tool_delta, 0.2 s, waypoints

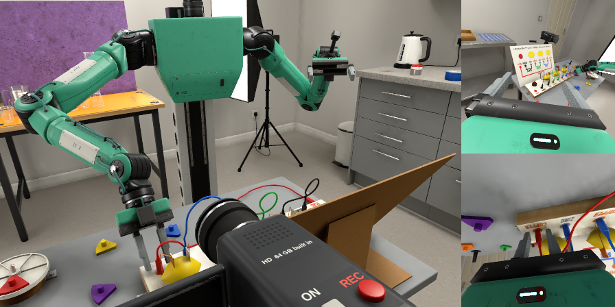R -167 458 527, 32 78 -54, 87 -2 49, 32. L 304 168 993, -19 18 -96, -98 2 20, 110. Camera 507, -1 38 92, 100 3 0

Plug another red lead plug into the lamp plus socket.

R500500496 L500500500
